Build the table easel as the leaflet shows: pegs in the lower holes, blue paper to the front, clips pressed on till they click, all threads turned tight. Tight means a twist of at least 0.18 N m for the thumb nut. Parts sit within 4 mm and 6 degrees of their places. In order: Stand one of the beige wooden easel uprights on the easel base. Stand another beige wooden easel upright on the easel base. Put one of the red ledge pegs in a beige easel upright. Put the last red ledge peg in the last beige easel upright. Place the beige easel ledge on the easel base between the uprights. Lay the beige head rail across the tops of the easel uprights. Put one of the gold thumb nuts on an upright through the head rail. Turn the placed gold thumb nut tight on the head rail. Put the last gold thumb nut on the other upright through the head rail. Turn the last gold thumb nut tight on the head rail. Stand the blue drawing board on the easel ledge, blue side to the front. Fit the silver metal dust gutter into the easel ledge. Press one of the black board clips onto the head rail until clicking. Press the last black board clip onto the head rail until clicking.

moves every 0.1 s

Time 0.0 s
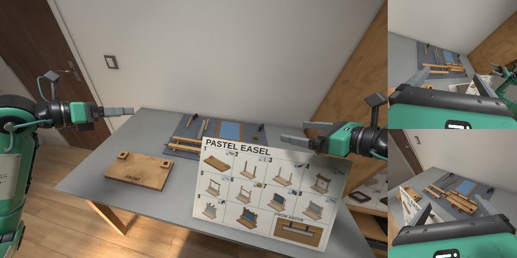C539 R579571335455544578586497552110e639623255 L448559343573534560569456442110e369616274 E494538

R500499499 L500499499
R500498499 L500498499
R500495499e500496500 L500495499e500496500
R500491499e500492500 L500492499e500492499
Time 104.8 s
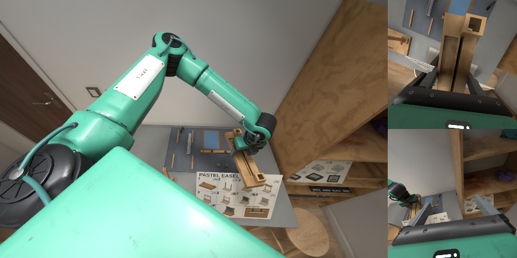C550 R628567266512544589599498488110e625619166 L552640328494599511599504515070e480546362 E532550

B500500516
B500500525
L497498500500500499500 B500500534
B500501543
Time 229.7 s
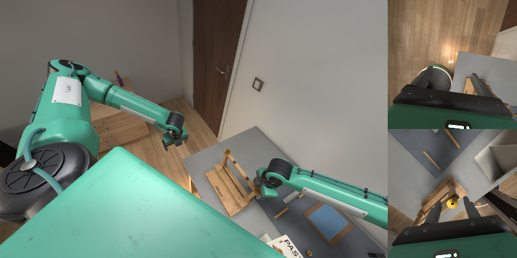C550 R573672298499600500501500400055e641586242 L476659351491599514589502546096e399561353 E532550

R500500499500448500500
R500500499500448500500e499484511
R500499499501451500500
R500499499501469500500
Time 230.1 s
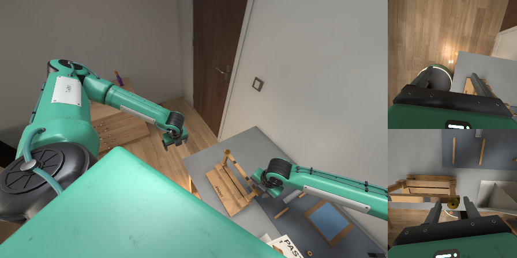C550 R573672298499600501571501429055e641579246 L476659351491599514589502546096e399561352 E532550

R500499498500489500500
hold
hold
R500500499500501500467
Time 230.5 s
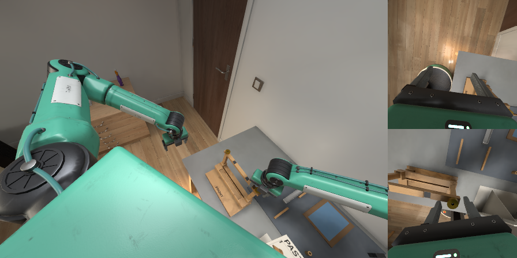C550 R573672298499600500577501436055e641579247 L476659351491599514589502546096e399561352 E532550

hold
hold
hold
R500499499500503500500
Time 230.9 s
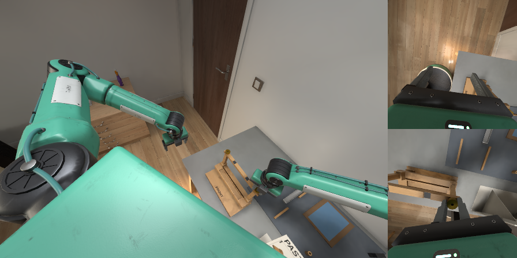C550 R573672298499600500577501436025e641579247 L476659351491599514589502546096e399561352 E532550

R500499498500520500497
R500499498500538500500
R500499498500546500500
R500499498500548500500e500513492
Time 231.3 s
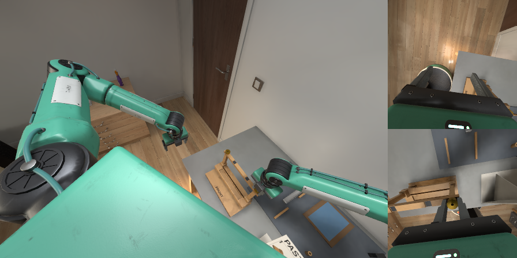C550 R573672298499600500540500408025e641583244 L476659351491599514589502546096e399561352 E532550

R500499498500548500500
R500499498500548500500
R500499498500548501500
R500499498500548501500e499512493
